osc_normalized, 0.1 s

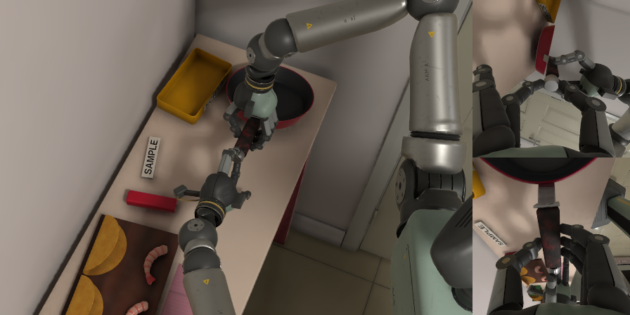R 393 -482 983, 8 21 -97, -95 32 0, 24, tips 0 -22 145, 23 20 146, 0 20 146, -23 21 146. L 418 -409 992, -30 -92 -23, 13 -28 95, 21, tips 0 20 144, 23 -94 136, 0 -18 146, -23 -94 136. Base. Camera 487 479 2426, -4 -53 -85, -100 -3 7

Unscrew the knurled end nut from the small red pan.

[0.000, 0.000, 0.000, 0.000, 0.000, 0.000, 0.85, 0.000, 0.000, 0.000, 0.000, 0.000, 0.000, 0.000, 0.000, 0.000, 0.000, 0.000, 0.000, -0.005, 0.002, -0.001, 0.086, 0.289, 0.073, 0.91, 0.000, 0.000, 0.000, 0.000, 0.006, 0.004, 0.000, 0.000, 0.000, 0.000, 0.000, 0.000, 0.000, 0.000, 0.000]
